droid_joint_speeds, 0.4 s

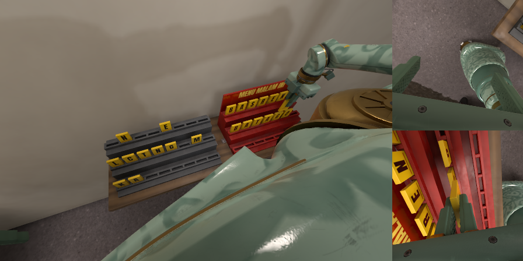R joints 80 111 -101 97 -110 78 -109, 203 -641 1005, 0 0 -100, -94 33 0, 8. L joints 113 79 -119 135 115 -96 84, 312 328 1070, 0 0 -100, 0 -100 0, 110. Torso joints 432. Base. Head -38 56. Camera 93 -44 1458, 44 -34 -83, -61 -79 0

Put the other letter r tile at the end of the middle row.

[0.00, -0.14, -0.16, -0.95, 0.45, -0.07, -0.89, 1.00, 0.02, 0.00, 0.01, 0.00, 0.03, -0.02, 0.01, 0.00, -0.007, 0.000, 0.000, 0.000, 0.00, 0.00]
